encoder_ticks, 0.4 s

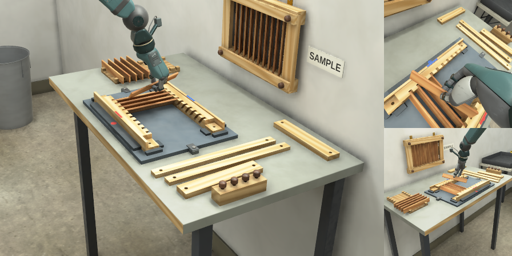R joints 13 50 85 29 71, 678 -102 97, 15 55 -82, 23 -83 -51, 3, tips 15 38 124, 21 55 125, 4 55 125. Torso joints 748. Base. Camera -55 -1528 763, 46 76 -46, 86 -51 1
2193,2618,3019,2379,2861,3,15,38,124,21,55,125,4,55,125,748,0,0,2048

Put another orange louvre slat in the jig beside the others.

2265,2654,3004,2412,2963,1,16,47,121,21,49,123,5,52,123,748,0,0,2048
